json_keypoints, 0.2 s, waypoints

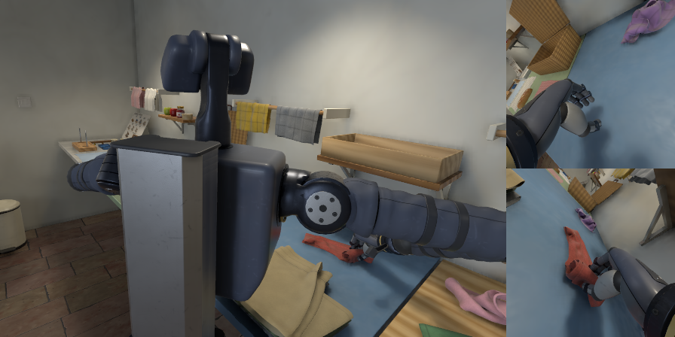R 470 -365 26, 37 14 -92, 70 62 37, 12, tips 15 31 124, 21 58 126, 4 57 125, -13 53 122, -28 53 109. L 509 254 99, 5 1 -100, -99 -11 -5, 38, tips 15 -20 124, 21 -73 125, 4 -73 125, -13 -74 121, -28 -76 109. Base. Camera -454 -217 556, 93 24 -27, 27 -96 5
{"right": {"points": [426.1, -381.1, 136.0, 459.1, -374.2, 19.8, 481.0, -354.8, 31.4], "thumb": [15.1, 30.8, 124.3], "index": [20.9, 57.6, 125.9], "middle": [3.9, 57.0, 125.2], "ring": [-13.1, 52.9, 121.9], "little": [-28.0, 53.4, 109.3]}, "left": {"points": [503.9, 252.8, 219.2, 480.5, 250.6, 98.0, 538.5, 256.9, 100.7], "thumb": [15.3, -19.7, 124.0], "index": [21.0, -73.3, 124.9], "middle": [3.8, -73.0, 125.4], "ring": [-12.7, -73.7, 121.4], "little": [-28.0, -76.2, 109.1]}, "base": [0.0, 0.0, 0.000]}

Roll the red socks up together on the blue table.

{"right": {"points": [425.1, -380.9, 132.1, 461.5, -371.8, 17.7, 475.6, -359.5, 24.9], "thumb": [15.1, 34.8, 123.3], "index": [20.5, 53.1, 124.5], "middle": [4.1, 54.1, 123.9], "ring": [-12.1, 49.9, 121.9], "little": [-27.9, 53.2, 109.3]}, "left": {"points": [503.0, 252.3, 217.3, 479.2, 249.8, 96.2, 537.3, 256.7, 98.8], "thumb": [15.3, -19.8, 124.0], "index": [21.1, -74.1, 124.6], "middle": [3.8, -73.0, 125.5], "ring": [-12.7, -73.8, 121.4], "little": [-27.9, -76.3, 109.1]}}
